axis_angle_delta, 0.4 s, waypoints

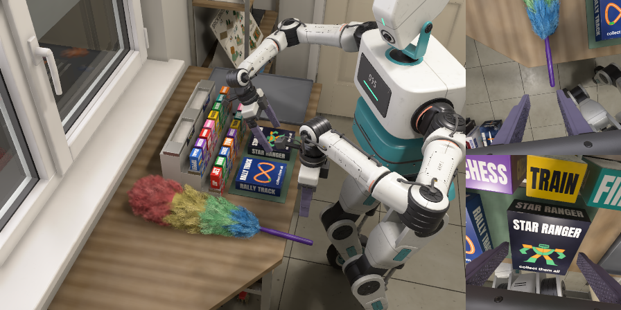R 361 -235 55, -44 22 -87, -45 -89 1, 128. L 397 222 197, 0 0 -100, -45 -89 0, 50. Base. Camera 784 1121 1255, -15 -72 -67, -98 21 -1

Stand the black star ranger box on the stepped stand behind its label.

right position: 0.1 0.0 -2.8; rotation: -0.37 -0.93 0.07 0.1
left position: 0.0 0.0 0.0
base: 0.0 0.0 0.0
